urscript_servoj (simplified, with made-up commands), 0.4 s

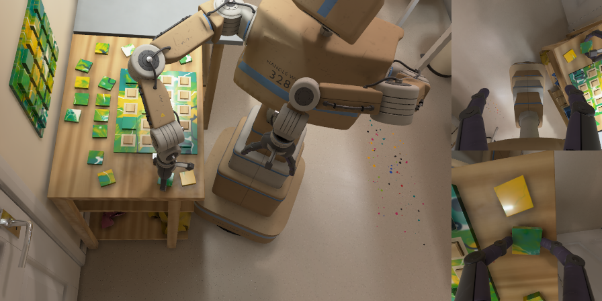R joints 90 32 -114 85 -65 1 130, 420 -288 31, 0 0 -100, 97 24 0, 45, tips 0 -31 146, 0 30 146. L joints 131 -12 -107 81 -71 43 -86, 347 -2 295, 0 0 -100, 0 -100 0, 126, tips 0 75 146, 0 -74 147. Torso joints 526. Base. Camera 892 -63 1328, -45 -6 -89, -38 92 14
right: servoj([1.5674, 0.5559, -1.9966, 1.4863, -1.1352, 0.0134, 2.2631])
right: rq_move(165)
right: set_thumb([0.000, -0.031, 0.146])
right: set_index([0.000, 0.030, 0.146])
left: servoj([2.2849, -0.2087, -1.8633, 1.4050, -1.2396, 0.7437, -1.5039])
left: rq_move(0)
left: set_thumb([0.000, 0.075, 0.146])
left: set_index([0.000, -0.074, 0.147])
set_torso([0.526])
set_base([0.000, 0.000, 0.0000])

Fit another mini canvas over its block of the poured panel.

right: servoj([1.6604, 0.7898, -2.0245, 1.8246, -1.1658, -0.0541, 2.0112])
right: rq_move(195)
right: set_thumb([0.000, -0.019, 0.143])
right: set_index([0.000, 0.014, 0.142])
left: servoj([2.2857, -0.2101, -1.8622, 1.4048, -1.2402, 0.7438, -1.5028])
